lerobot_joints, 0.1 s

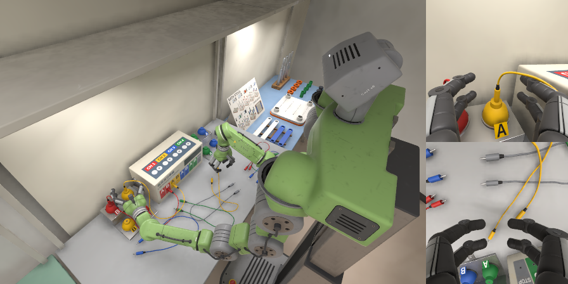R joints -10 -20 58 77 116 151 57, 442 -135 78, 0 -1 -100, 35 94 -1, 33, tips 18 -25 131, 18 24 131, -18 24 130, -18 -25 131. L joints 21 -1 31 53 109 -44 2, 706 276 133, 96 -28 -1, -28 -96 3, 78, tips 18 48 145, 18 -46 147, -18 -47 147, -18 47 147. Torso joints 722. Base. Camera 59 535 977, 41 -61 -68, -82 -58 3
{"right_j1.pos": -10.3, "right_j2.pos": -20.3, "right_j3.pos": 57.7, "right_j4.pos": 76.8, "right_j5.pos": 116.2, "right_j6.pos": 151.5, "right_j7.pos": 57.1, "right_grip.pos": 26, "right_thumb_x.pos": 18.4, "right_thumb_y.pos": -24.8, "right_thumb_z.pos": 130.7, "right_index_x.pos": 18.4, "right_index_y.pos": 24.4, "right_index_z.pos": 130.8, "right_middle_x.pos": -18.4, "right_middle_y.pos": 24.3, "right_middle_z.pos": 130.3, "right_ring_x.pos": -18.4, "right_ring_y.pos": -24.8, "right_ring_z.pos": 130.5, "left_j1.pos": 21.0, "left_j2.pos": -1.0, "left_j3.pos": 30.8, "left_j4.pos": 53.0, "left_j5.pos": 109.5, "left_j6.pos": -43.5, "left_j7.pos": 2.1, "left_grip.pos": 62, "left_thumb_x.pos": 18.3, "left_thumb_y.pos": 47.6, "left_thumb_z.pos": 145.2, "left_index_x.pos": 18.4, "left_index_y.pos": -46.3, "left_index_z.pos": 146.9, "left_middle_x.pos": -18.4, "left_middle_y.pos": -46.6, "left_middle_z.pos": 146.7, "left_ring_x.pos": -18.4, "left_ring_y.pos": 46.7, "left_ring_z.pos": 146.6, "t1.pos": 721.5, "forward.pos": 0.0, "left.pos": 0.0, "turn_left.pos": 0.0}

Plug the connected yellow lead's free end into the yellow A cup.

{"right_j1.pos": -13.9, "right_j2.pos": -17.2, "right_j3.pos": 53.3, "right_j4.pos": 78.0, "right_j5.pos": 117.4, "right_j6.pos": 150.8, "right_j7.pos": 74.3, "right_grip.pos": 27, "right_thumb_x.pos": 18.4, "right_thumb_y.pos": -24.8, "right_thumb_z.pos": 130.7, "right_index_x.pos": 18.4, "right_index_y.pos": 24.4, "right_index_z.pos": 130.8, "right_middle_x.pos": -18.4, "right_middle_y.pos": 24.8, "right_middle_z.pos": 130.1, "right_ring_x.pos": -18.4, "right_ring_y.pos": -24.7, "right_ring_z.pos": 130.6, "left_j1.pos": 22.7, "left_j2.pos": -5.8, "left_j3.pos": 34.4, "left_j4.pos": 56.1, "left_j5.pos": 106.6, "left_j6.pos": -45.2, "left_j7.pos": 6.4, "left_grip.pos": 62, "left_thumb_x.pos": 18.3, "left_thumb_y.pos": 48.1, "left_thumb_z.pos": 145.5, "left_index_x.pos": 18.4, "left_index_y.pos": -46.5, "left_index_z.pos": 147.0, "left_middle_x.pos": -18.4, "left_middle_y.pos": -46.0, "left_middle_z.pos": 146.7, "left_ring_x.pos": -18.4, "left_ring_y.pos": 46.8, "left_ring_z.pos": 146.5, "t1.pos": 720.3, "forward.pos": -0.2, "left.pos": 0.0, "turn_left.pos": 0.0}
